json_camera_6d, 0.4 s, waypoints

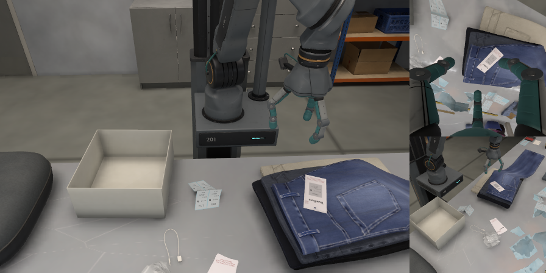R 213 -26 693, 0 81 59, 99 7 -9, 89, tips 0 -55 147, 45 26 147, -45 26 147. Camera 664, 0 -81 -58
{"arm": {"position": [0.213, -0.026, 0.693], "rotation": [0.116, -0.583, 0.804, 0.993, 0.071, -0.092], "gripper": 0.089, "thumb": [0.000, -0.055, 0.147], "index": [0.045, 0.026, 0.147], "middle": [-0.045, 0.026, 0.147]}}

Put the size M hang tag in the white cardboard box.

{"arm": {"position": [0.283, 0.057, 0.715], "rotation": [0.215, -0.572, 0.792, 0.977, 0.122, -0.177], "gripper": 0.084, "thumb": [0.000, -0.050, 0.147], "index": [0.043, 0.025, 0.147], "middle": [-0.043, 0.025, 0.147]}}
